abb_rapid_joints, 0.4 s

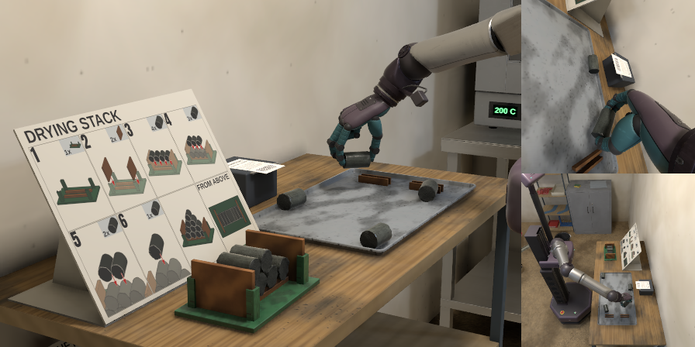R joints 65 81 57 47 -21 52 -94, 621 -401 79, 18 -18 -97, 71 71 0, 50, tips 15 13 124, 23 78 126, 6 78 125, -9 40 61, -21 40 55. Torso joints 760. Base. Camera -154 1231 502, 51 -82 -25, -85 -53 -1
MoveAbsJ [64.7,81.3,56.6,47.5,-21.2,52.0,-93.5], vmax, fine, tool0;
g_MoveTo 50.2;
Set_thumb [15.2,13.3,124.4];
Set_index [23.5,78.5,125.5];
Set_middle [6.1,78.5,125.0];
Set_ring [-9.5,39.9,60.6];
Set_little [-20.7,40.3,54.9];
Set_torso [760.2];
Set_base [0.0,0.0,0.0];

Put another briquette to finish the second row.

MoveAbsJ [68.9,67.0,53.6,77.1,-22.0,32.2,-73.8], vmax, fine, tool0;
g_MoveTo 35.3;
Set_thumb [16.0,28.8,122.2];
Set_index [22.9,70.6,124.5];
Set_middle [6.0,70.8,123.3];
Set_ring [-9.5,40.8,57.4];
Set_little [-20.8,40.5,52.0];
Set_base [0.0,0.1,0.0];
